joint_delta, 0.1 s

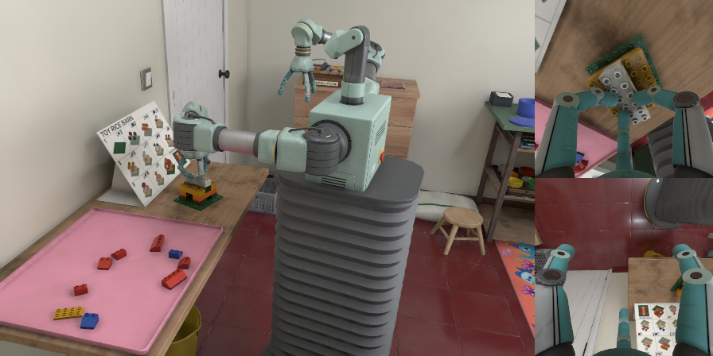R joints -14 108 41 114 -113 134 97, 327 -428 331, 0 0 -100, 35 94 0, 142, tips 0 -82 147, 71 41 147, -71 41 147. L joints 90 8 -97 74 -120 100 -64, 552 -4 87, 0 0 -100, -15 -99 0, 22, tips 0 23 133, 15 -9 133, -15 -9 132. Torso joints 396. Base. Camera -251 1230 777, 36 -83 -42, -91 -41 3

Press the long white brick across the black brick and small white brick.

R498501500499501499500500 L495500498499498496502485t500490494i488507492m512507491 B500500500
